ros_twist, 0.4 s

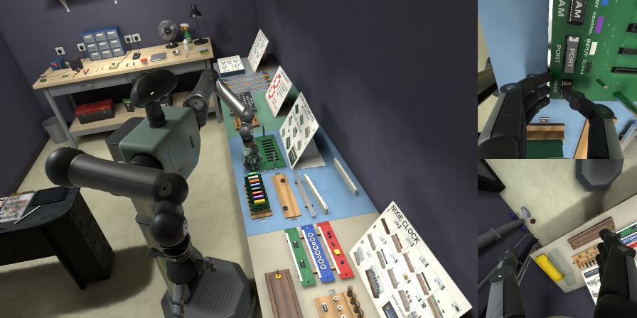R 428 -527 450, 0 0 -100, 0 100 0, 126, tips 0 -75 145, 23 74 147, 0 74 147, -23 74 147. L 214 477 35, 5 3 -100, 88 46 5, 18, tips 0 16 142, 23 -19 147, 0 -19 147, -23 -19 147. Base. Camera 789 -895 1188, -35 73 -59, 93 34 -13

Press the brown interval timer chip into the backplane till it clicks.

right_twist: {linear: {x: 0.000, y: 0.000, z: 0.000}, angular: {x: 0.00, y: 0.00, z: 0.00}}
right_gripper: {position: 0.126}
right_thumb: {thumb_x: 0.000, thumb_y: 0.000, thumb_z: 0.000}
right_index: {index_x: 0.000, index_y: 0.000, index_z: 0.000}
right_middle: {middle_x: 0.000, middle_y: 0.000, middle_z: 0.000}
right_ring: {ring_x: 0.000, ring_y: 0.000, ring_z: 0.000}
left_twist: {linear: {x: 0.002, y: -0.002, z: 0.040}, angular: {x: 0.00, y: 0.01, z: 0.02}}
left_gripper: {position: 0.037}
left_thumb: {thumb_x: 0.000, thumb_y: 0.020, thumb_z: 0.002}
left_index: {index_x: 0.000, index_y: -0.006, index_z: 0.000}
left_middle: {middle_x: 0.000, middle_y: -0.006, middle_z: 0.000}
left_ring: {ring_x: 0.000, ring_y: -0.006, ring_z: 0.000}
cmd_vel: {linear: {x: 0.000, y: 0.000}, angular: {z: 0.000}}
